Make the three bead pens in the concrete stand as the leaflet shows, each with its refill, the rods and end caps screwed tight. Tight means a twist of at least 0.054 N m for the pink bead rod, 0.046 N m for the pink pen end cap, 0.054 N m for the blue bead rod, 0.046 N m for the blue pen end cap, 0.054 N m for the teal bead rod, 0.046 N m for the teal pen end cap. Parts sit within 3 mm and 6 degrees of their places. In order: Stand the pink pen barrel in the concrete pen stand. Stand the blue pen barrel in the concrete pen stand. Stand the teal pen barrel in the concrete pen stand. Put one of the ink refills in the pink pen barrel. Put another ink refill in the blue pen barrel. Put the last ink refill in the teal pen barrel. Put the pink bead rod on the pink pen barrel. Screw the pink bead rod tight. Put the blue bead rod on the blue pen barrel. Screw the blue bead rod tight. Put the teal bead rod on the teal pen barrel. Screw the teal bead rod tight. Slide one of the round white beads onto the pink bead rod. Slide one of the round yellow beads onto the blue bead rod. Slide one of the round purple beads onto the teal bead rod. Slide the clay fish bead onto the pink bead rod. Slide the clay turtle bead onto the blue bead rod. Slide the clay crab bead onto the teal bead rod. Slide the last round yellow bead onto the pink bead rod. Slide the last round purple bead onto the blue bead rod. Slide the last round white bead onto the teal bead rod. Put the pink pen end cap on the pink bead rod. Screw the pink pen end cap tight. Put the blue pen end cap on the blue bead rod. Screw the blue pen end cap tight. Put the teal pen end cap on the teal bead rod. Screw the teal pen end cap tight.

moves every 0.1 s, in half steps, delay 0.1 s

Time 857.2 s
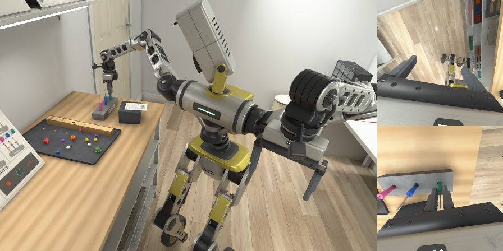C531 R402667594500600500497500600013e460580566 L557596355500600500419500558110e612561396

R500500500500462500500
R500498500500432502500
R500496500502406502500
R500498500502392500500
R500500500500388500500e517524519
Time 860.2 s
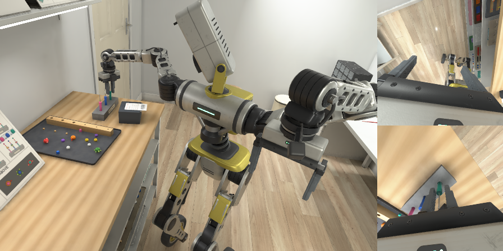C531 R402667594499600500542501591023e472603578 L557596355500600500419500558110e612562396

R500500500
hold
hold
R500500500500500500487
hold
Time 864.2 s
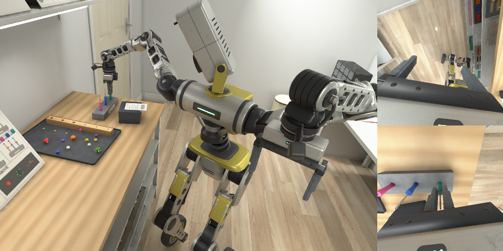C531 R402667594500600500496500600013e460581567 L557596355500600500419500558110e612561396

hold
R498502502500484500510
R498500502500464500500
R500498500500432500500
R500498498500404500500
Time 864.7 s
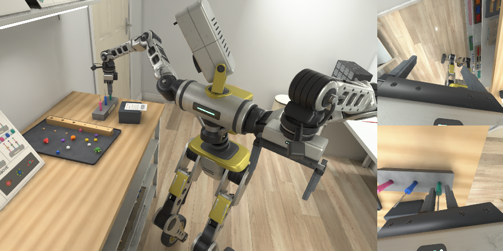C531 R402667594500600500461500592023e461582568 L557596355500600500419500558110e612561396

R500500498500392500500e518520516
R500500500500390500500
R500500502500388500500
R500500500500388500500e516524515
R500500500500388500500
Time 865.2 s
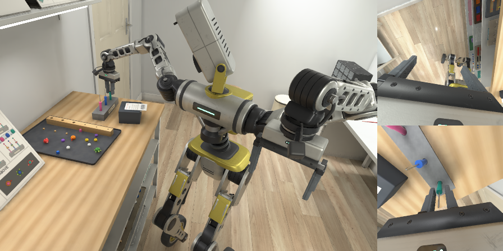C531 R402667594500600500403500525023e466587572 L557596355500600500419500558110e612561396

R500500500500390500500
R500500500500390500500
R500500500500388500500
R500500500500388500500e510522510
R500500500500390500500
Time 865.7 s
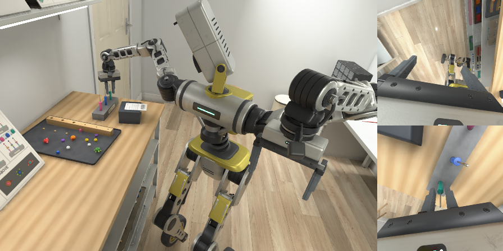C531 R402667594500600500428500431023e468592574 L557596355500600500419500558110e612561396

R500502500500390500500
R500502500500388500500
R500500500500388500500
R500500500500388500500e508518506
R500500500500390500500
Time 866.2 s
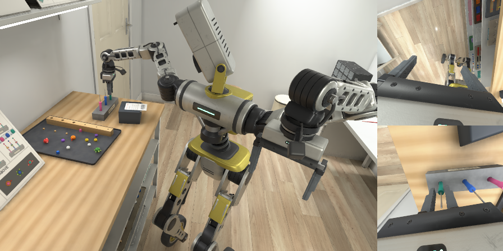C531 R402667594500600500522500402023e470596576 L557596355500600500419500558110e612561396

R500500500500390500500
R500500500500388500500
R500500500500388498500e503518503
R500500500500390498500
R498500500500390500500
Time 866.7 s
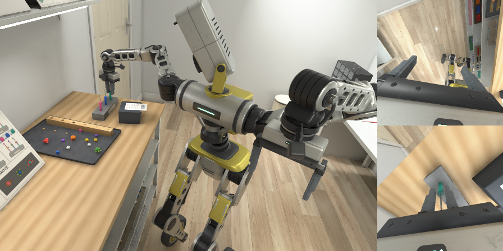C531 R402667594500600500594500467023e471600577 L557596355500600500419500558110e613561396

R500500500500388500500
R500500500500388500500e505516503
R500500500500388500500
R500500500500390500500
R500500500500390500500
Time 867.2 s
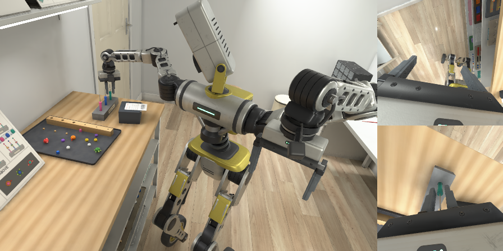C531 R402667594500600500577500563023e472603577 L557596355500600500419500558110e612561396

R500500500500396498500
R500500500500434498500
R500500500500474500500
R500500500
hold
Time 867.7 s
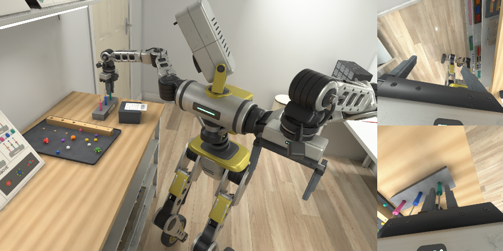C531 R402667594500600500537500593023e472603577 L557596355500600500419500558110e612561396

R500502500500502500487
hold
R500500500
hold
R500500500500502500500
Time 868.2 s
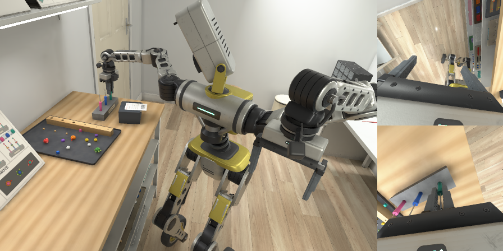C531 R402667594500600500538500593013e472603577 L557596355500600500419500558110e612561396

R500504500500516500496e502510502
R500508500500536500500
R500508500500568500500
R500508500500596500500
R500508502500608500500
